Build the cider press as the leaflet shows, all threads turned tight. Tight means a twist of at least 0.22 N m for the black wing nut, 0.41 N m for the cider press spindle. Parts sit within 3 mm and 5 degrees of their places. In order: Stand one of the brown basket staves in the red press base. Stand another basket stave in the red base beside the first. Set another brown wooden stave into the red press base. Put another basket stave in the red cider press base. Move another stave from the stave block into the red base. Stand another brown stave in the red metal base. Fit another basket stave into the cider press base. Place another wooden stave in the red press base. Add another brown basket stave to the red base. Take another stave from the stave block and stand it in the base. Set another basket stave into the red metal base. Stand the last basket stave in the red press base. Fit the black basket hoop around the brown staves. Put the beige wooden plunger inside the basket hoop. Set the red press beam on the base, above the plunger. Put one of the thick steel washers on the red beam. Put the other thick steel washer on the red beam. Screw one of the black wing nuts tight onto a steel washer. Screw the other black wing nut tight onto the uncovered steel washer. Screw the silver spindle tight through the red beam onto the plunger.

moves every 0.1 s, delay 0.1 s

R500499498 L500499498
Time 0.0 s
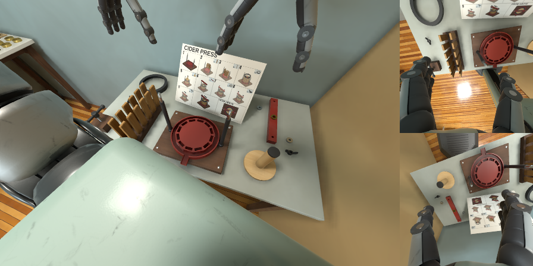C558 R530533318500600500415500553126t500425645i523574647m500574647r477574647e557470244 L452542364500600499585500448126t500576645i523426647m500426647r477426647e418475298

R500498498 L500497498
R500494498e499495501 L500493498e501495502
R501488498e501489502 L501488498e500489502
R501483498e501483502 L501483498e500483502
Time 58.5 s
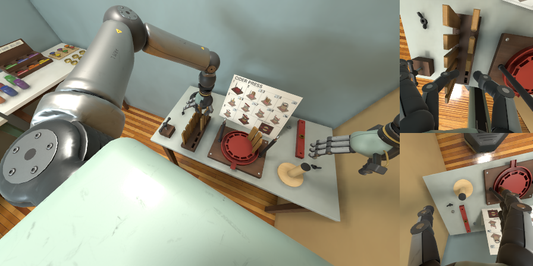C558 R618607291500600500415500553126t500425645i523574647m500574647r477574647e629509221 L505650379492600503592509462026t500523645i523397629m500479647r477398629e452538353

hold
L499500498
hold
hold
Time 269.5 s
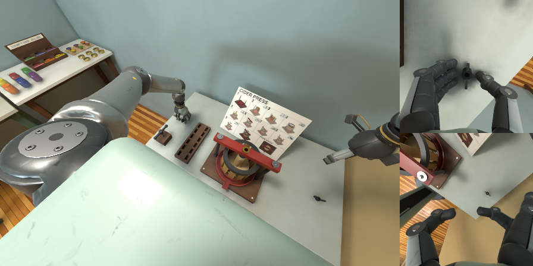C558 R617607291500600500597500523036t500472629i523602629m500526631r477603629e631513221 L471695402500600500403500522035t500527645i523475646m500474646r477474646e445574350

hold
Lt500496500i500504500m500504500r500505500
Lt500496500i500504500m500504500r500505500
Lt500496500i500504500m500504500r500505500
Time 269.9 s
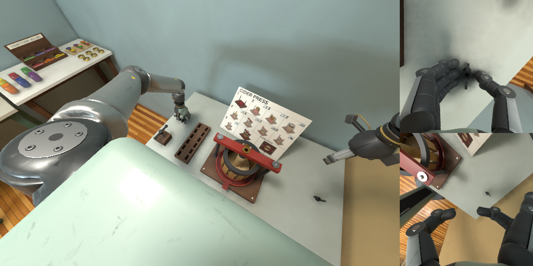C558 R617607291500600500597500523036t500472629i523602629m500526631r477603629e631513221 L471695401500600500403500522029t500524645i523478646m500478646r477478646e444573350

Lt500496500i500504500m500504500r500505500
Lt500496500i500504500m500504500r500505500
Lt500496500i500504500m500504500r500505500
Lt500496500i500504500m500504500r500505500
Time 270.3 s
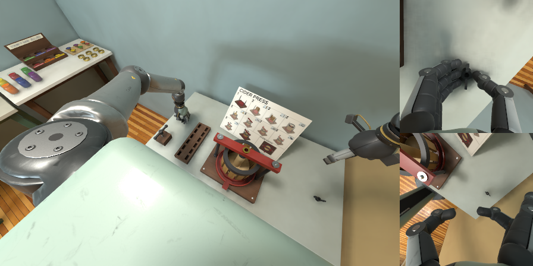C558 R617607291500600500597500523036t500472629i523602629m500526631r477603629e631513221 L470695401500600500403500522020t500520645i523483646m500482646r477485646e444573350

Lt500501500i500504500m500499500r500505500
Li500504500r500505500
Li500504500r500505500
Li500504500r500505500
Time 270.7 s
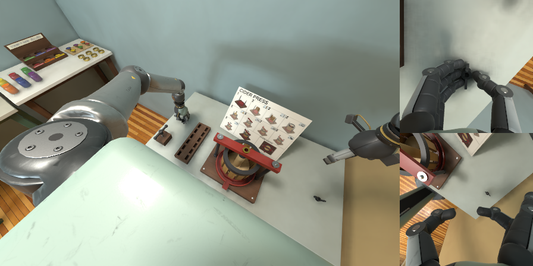C558 R617607291500600500597500523036t500472629i523602629m500526631r477603629e631513221 L470695401500600500403500522021t500520645i523487646m500482647r477490647e444573350

Li500504500r500505500
Li500504500
Li500505500r500500499
L499500499t500492498i500503499m500504499r500504498
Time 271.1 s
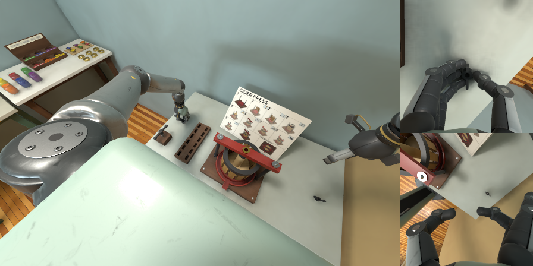C558 R617607291500600500597500523036t500472629i523602629m500526631r477603629e631513221 L471695401500600500403500522022t500522645i523491647m500482647r477494647e444573350

Lt500477490i500509495m500512496r500512494
Lt500464480i500516491m500519492r500519490
Lt500464478i500519490m500519492r500521489
Li500520490m500519492r500522489
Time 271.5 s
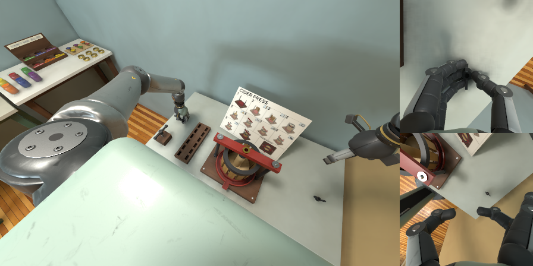C558 R617607291500600500597500523036t500472629i523602629m500526631r477603629e631513221 L470695401500600500402500522015t500518644i523491646m500485646r477495646e444574350

hold
hold
L500486499500502501500r500522488
L501472497500504500500
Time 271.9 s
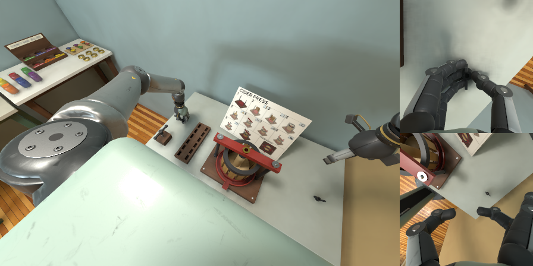C558 R617607291500600500597500523036t500472629i523602629m500526631r477603629e631513221 L470695401500600500403500523015t500517643i523491646m500485646r477495646e444574350

L506457492500508499500
L510449485500513500500
L518445478500515500500e483462502
L523449471499516499500
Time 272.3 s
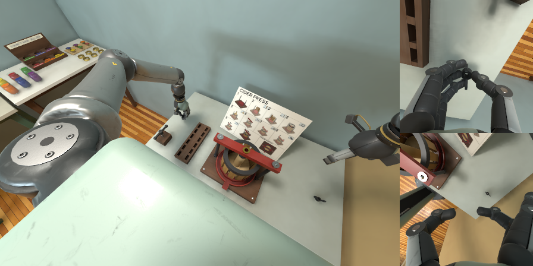C558 R617607291500600500597500523036t500472629i523602629m500526631r477603629e631513220 L474676397500600500407500537015t500517643i523491646m500485646r477495646e435561351

L527453466499518499500
L529458464499520500500i500521489m500520491
L531461462499520500500
L532464460499518500500e506480502
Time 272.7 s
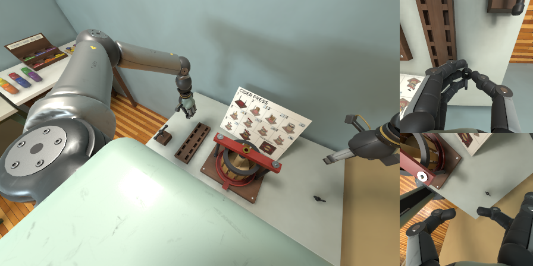C558 R617607291500600500597500523036t500472629i523602629m500526631r477603629e631513221 L485657383501600500421501561015t500517643i523491646m500485646r477495646e429549350

L533467458499517499500e511482502
L535468457498517499500e517484503
L534470457498516500500e521487504
L536469457499516500500e525484504
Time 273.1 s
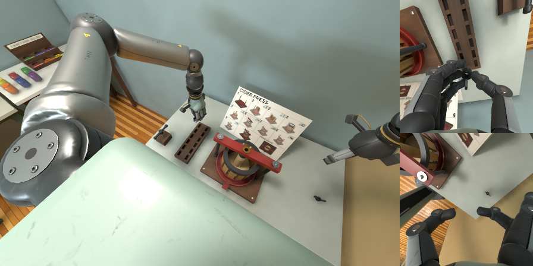C558 R617607291500600500597500523036t500472629i523602629m500526631r477603629e631513221 L499642365502600498439503579015t500517643i523491646m500485646r477495646e432541351

L534471457499516500500e528484503
L534470456499516500500e531483502
L534470457499516499500e534479500
L535471456498517499500e538473497
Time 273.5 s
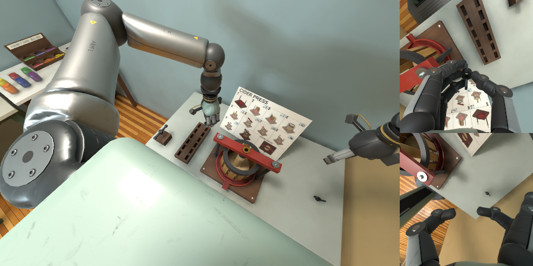C558 R617607291500600500597500523036t500472629i523602629m500526631r477603629e631513221 L514630347501600497460503592015t500517643i523491646m500485646r477495646e442533352

L535476456498518500500e541475495
L531484460499518500500e539485495
L522497471499514500500e529497498
L510510486499508500500e518505500
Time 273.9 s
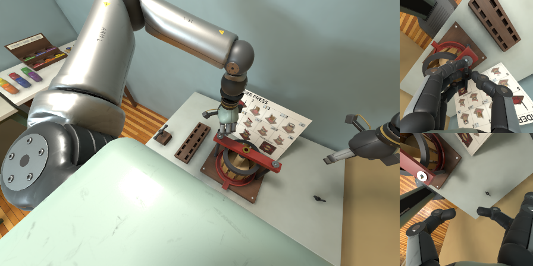C558 R617607291500600500597500523036t500472629i523602629m500526631r477603629e631513221 L528621329500600495486505599015t500517643i523491646m500485646r477495646e459523350

L502511495
L499505499500501499500
hold
hold
